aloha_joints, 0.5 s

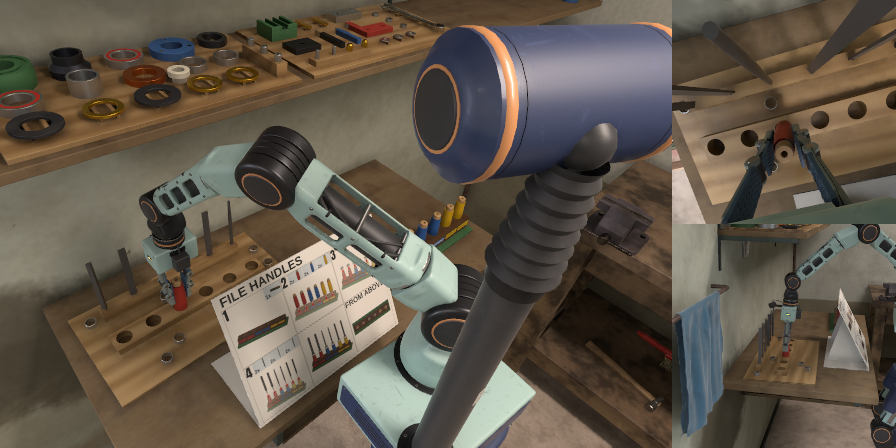R joints -42 52 -19 83 19 45 10, 549 286 78, 6 1 -100, 12 -99 0, 28. Torso joints 418. Base. Camera -199 480 942, 57 -50 -65, -60 -80 9
[-0.728, 0.909, -0.326, 1.452, 0.330, 0.777, 0.178, 0.21, 0.418, 0.000, 0.000, 0.000]

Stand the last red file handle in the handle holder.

[-0.700, 0.731, -0.347, 1.594, 0.291, 0.807, 0.126, 0.00, 0.418, 0.000, 0.000, 0.000]
